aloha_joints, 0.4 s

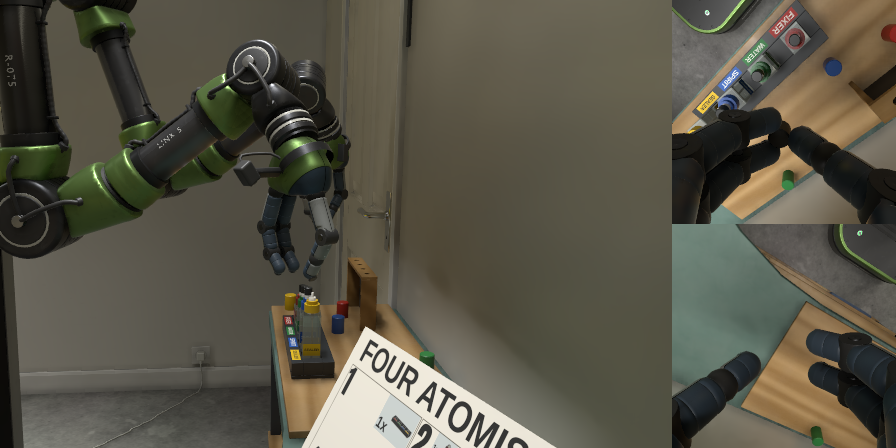R joints 11 -4 132 -27 -96 -147, 420 -339 1076, 0 0 -100, -57 82 0, 28, tips 0 -23 145, 12 22 146, -12 22 147. L joints -30 15 110 -36 -107 -126, 505 43 1077, -5 -4 -100, 76 64 -6, 4, tips 0 11 145, 12 -10 146, -12 -9 146. Torso joints 753. Base. Camera 346 -1087 1251, 16 97 -16, 99 -15 3
[-0.516, 0.259, 1.915, -0.625, -1.859, -2.206, 0.03, 0.000, 0.011, 0.145, 0.012, -0.010, 0.146, -0.012, -0.009, 0.146, 0.197, -0.070, 2.308, -0.468, -1.679, -2.559, 0.22, 0.000, -0.023, 0.145, 0.012, 0.022, 0.146, -0.012, 0.022, 0.147, 0.753, 0.000, 0.000, 0.000]

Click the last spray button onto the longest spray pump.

[-0.726, 0.331, 1.826, -0.601, -1.833, -2.216, 0.00, 0.000, 0.009, 0.144, 0.012, -0.008, 0.145, -0.012, -0.007, 0.146, 0.198, -0.071, 2.308, -0.467, -1.679, -2.559, 0.22, 0.000, -0.023, 0.145, 0.012, 0.022, 0.146, -0.012, 0.022, 0.147, 0.753, 0.000, 0.000, 0.000]
